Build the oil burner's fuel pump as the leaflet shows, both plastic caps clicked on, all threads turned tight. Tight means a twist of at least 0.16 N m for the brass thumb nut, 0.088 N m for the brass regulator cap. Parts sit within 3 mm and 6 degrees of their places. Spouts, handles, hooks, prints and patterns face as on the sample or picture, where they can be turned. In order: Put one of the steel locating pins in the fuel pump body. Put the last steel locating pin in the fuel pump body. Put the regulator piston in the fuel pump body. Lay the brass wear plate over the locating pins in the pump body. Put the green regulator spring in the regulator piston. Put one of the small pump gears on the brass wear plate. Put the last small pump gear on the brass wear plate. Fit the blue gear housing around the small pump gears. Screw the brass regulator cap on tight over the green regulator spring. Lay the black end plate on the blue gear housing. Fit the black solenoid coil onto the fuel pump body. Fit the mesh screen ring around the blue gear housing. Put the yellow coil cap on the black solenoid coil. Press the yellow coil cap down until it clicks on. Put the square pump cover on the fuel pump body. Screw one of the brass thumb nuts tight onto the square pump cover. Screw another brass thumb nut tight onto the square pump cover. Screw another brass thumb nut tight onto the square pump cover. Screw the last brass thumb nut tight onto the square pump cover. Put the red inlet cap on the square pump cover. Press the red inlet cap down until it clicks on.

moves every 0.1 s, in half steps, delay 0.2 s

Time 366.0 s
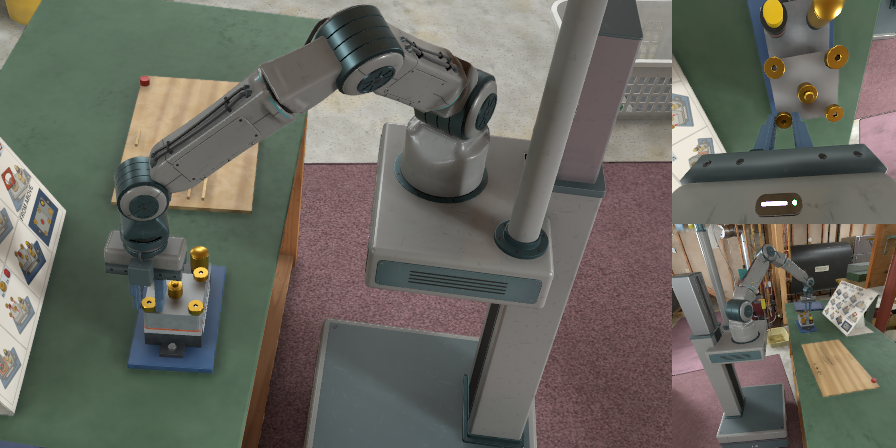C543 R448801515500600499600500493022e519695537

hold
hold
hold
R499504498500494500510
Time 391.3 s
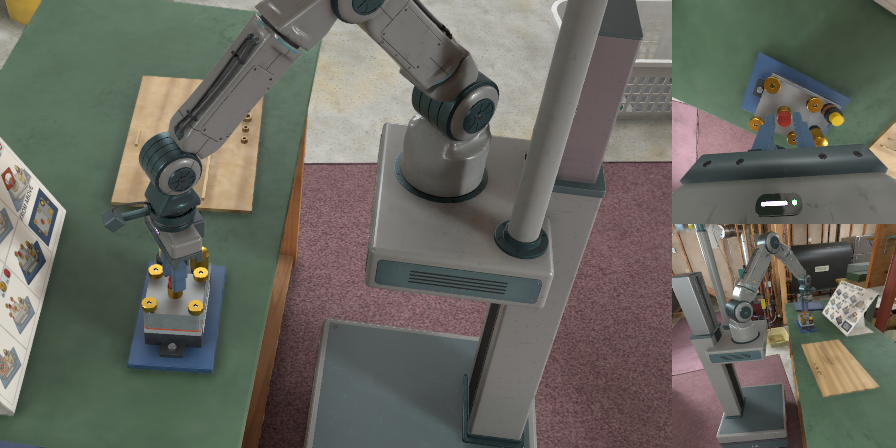C543 R457795524499600500450499586026e515681560

R501446502
R500430500
R500426500
R500436500
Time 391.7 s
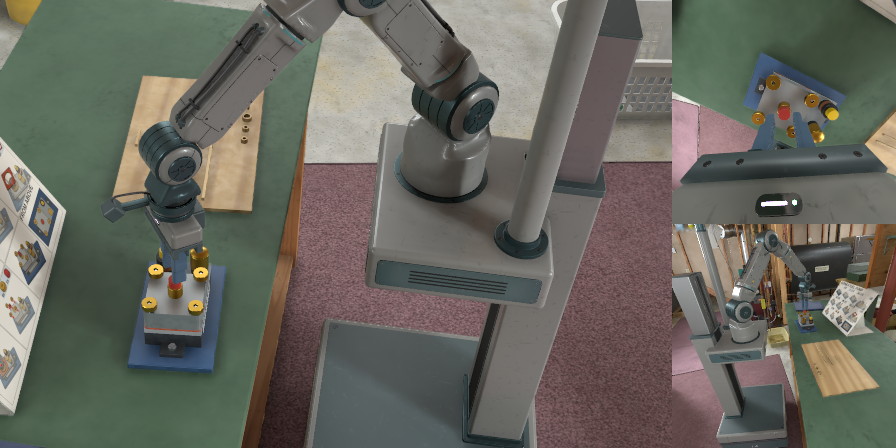C543 R457789524499600500450499587026e517678562

R500454500
R500476500
R500492500
hold
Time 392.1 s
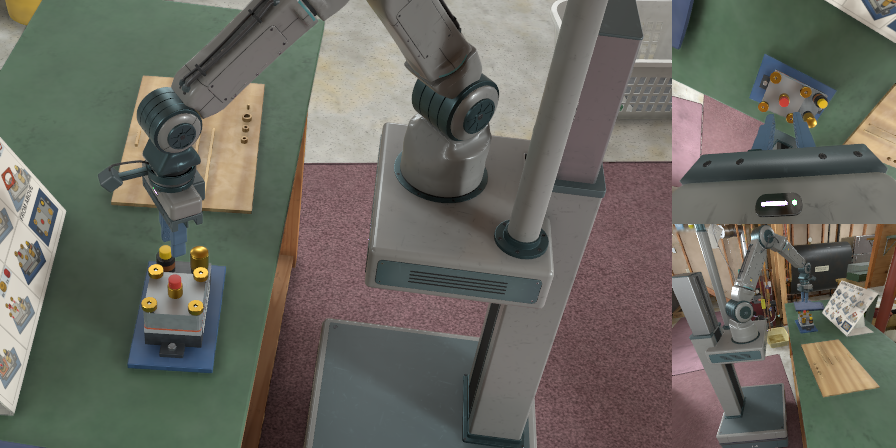C543 R457776524499600500450499587026e522674565

R500502500
hold
hold
hold
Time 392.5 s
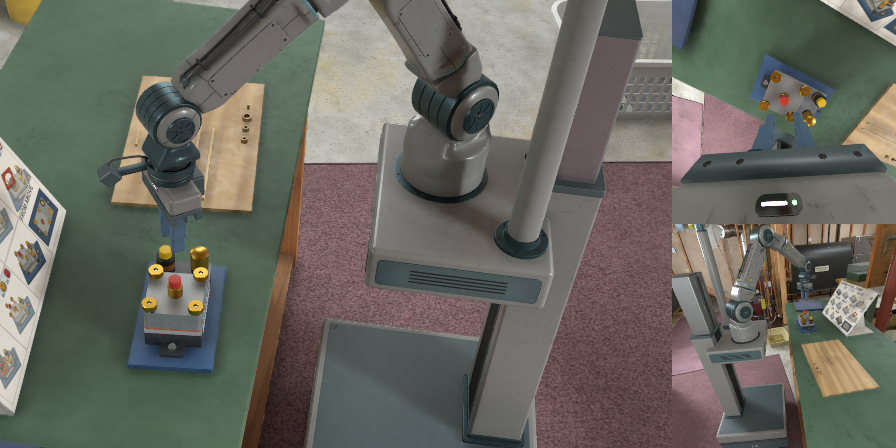C543 R457774524499600500450499587026e522674566

hold
hold
hold
hold
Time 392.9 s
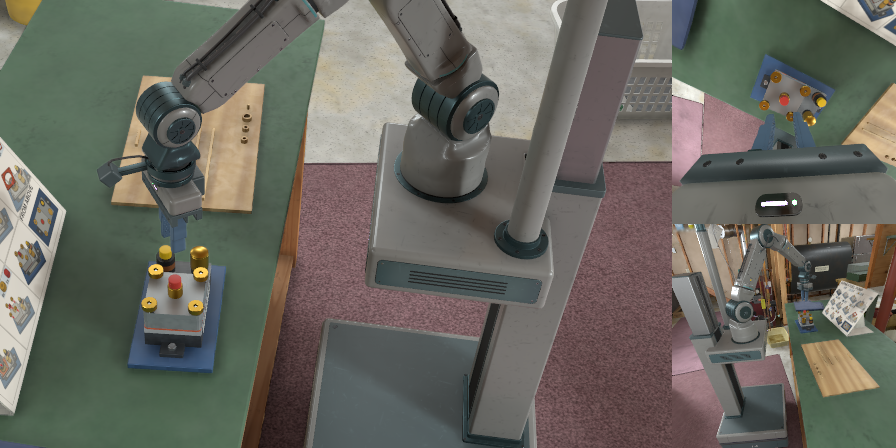C543 R457774524499600500450499587026e522674566

hold
hold
hold
hold
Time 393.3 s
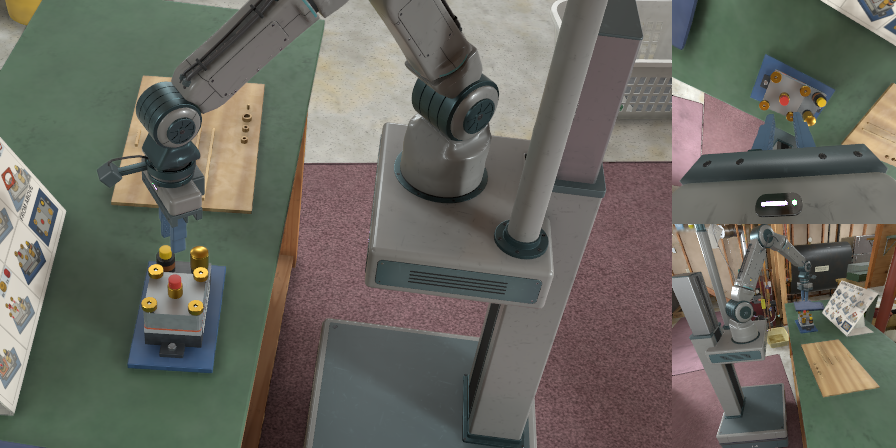C543 R457774524499600500450499587026e522674566

done
